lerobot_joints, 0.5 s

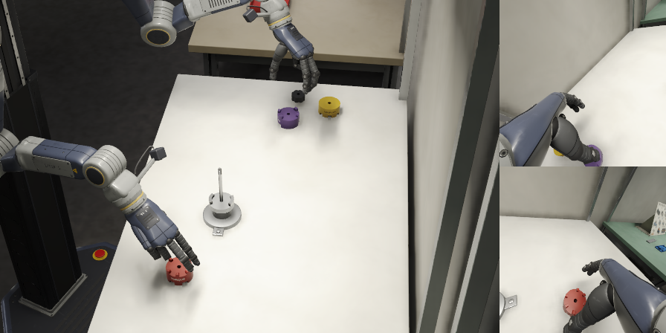R joints 54 4 -56 98 0 -59 35, 504 -191 88, 14 29 -95, 90 -43 0, 96, tips 15 -12 123, 24 105 124, 6 106 125, -10 40 67, -21 39 60. L joints 59 30 -36 88 43 -81 -17, 507 347 170, -3 -22 -98, -100 9 1, 82, tips 15 1 125, 24 -96 126, 6 -96 125, -10 -40 66, -21 -39 59. Torso joints 739. Base. Camera 1199 -1140 1357, -36 65 -67, 88 47 -1
{"right_j1.pos": 54.2, "right_j2.pos": 4.2, "right_j3.pos": -56.1, "right_j4.pos": 97.5, "right_j5.pos": -0.1, "right_j6.pos": -59.1, "right_j7.pos": 35.0, "right_grip.pos": 100, "right_thumb_x.pos": 15.1, "right_thumb_y.pos": -12.3, "right_thumb_z.pos": 123.0, "right_index_x.pos": 24.0, "right_index_y.pos": 105.4, "right_index_z.pos": 124.4, "right_middle_x.pos": 5.9, "right_middle_y.pos": 106.3, "right_middle_z.pos": 125.3, "right_ring_x.pos": -9.8, "right_ring_y.pos": 40.0, "right_ring_z.pos": 66.5, "right_little_x.pos": -21.0, "right_little_y.pos": 38.6, "right_little_z.pos": 60.0, "left_j1.pos": 59.0, "left_j2.pos": 30.1, "left_j3.pos": -36.4, "left_j4.pos": 87.8, "left_j5.pos": 43.0, "left_j6.pos": -81.4, "left_j7.pos": -17.4, "left_grip.pos": 86, "left_thumb_x.pos": 15.1, "left_thumb_y.pos": 1.4, "left_thumb_z.pos": 124.8, "left_index_x.pos": 23.8, "left_index_y.pos": -95.6, "left_index_z.pos": 125.6, "left_middle_x.pos": 5.8, "left_middle_y.pos": -96.3, "left_middle_z.pos": 125.3, "left_ring_x.pos": -10.0, "left_ring_y.pos": -39.9, "left_ring_z.pos": 65.9, "left_little_x.pos": -21.3, "left_little_y.pos": -38.9, "left_little_z.pos": 59.3, "t1.pos": 738.8, "forward.pos": 0.0, "left.pos": 0.0, "turn_left.pos": 0.0}

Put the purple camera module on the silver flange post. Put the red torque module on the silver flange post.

{"right_j1.pos": 54.2, "right_j2.pos": 4.2, "right_j3.pos": -56.1, "right_j4.pos": 97.5, "right_j5.pos": -0.1, "right_j6.pos": -59.1, "right_j7.pos": 35.1, "right_grip.pos": 100, "right_thumb_x.pos": 14.9, "right_thumb_y.pos": -12.0, "right_thumb_z.pos": 123.1, "right_index_x.pos": 23.1, "right_index_y.pos": 105.6, "right_index_z.pos": 124.3, "right_middle_x.pos": 5.9, "right_middle_y.pos": 106.3, "right_middle_z.pos": 125.3, "right_ring_x.pos": -9.5, "right_ring_y.pos": 40.0, "right_ring_z.pos": 66.6, "right_little_x.pos": -20.7, "right_little_y.pos": 38.6, "right_little_z.pos": 59.8, "left_j1.pos": 63.8, "left_j2.pos": 29.4, "left_j3.pos": -34.3, "left_j4.pos": 70.7, "left_j5.pos": 52.7, "left_j6.pos": -76.5, "left_j7.pos": -35.8, "left_grip.pos": 86, "left_thumb_x.pos": 15.1, "left_thumb_y.pos": 1.9, "left_thumb_z.pos": 124.8, "left_index_x.pos": 23.8, "left_index_y.pos": -96.0, "left_index_z.pos": 125.5, "left_middle_x.pos": 5.9, "left_middle_y.pos": -96.1, "left_middle_z.pos": 125.3, "left_ring_x.pos": -10.1, "left_ring_y.pos": -40.0, "left_ring_z.pos": 65.9, "left_little_x.pos": -21.0, "left_little_y.pos": -38.7, "left_little_z.pos": 59.9, "t1.pos": 738.7, "forward.pos": 0.1, "left.pos": 0.0, "turn_left.pos": 0.0}
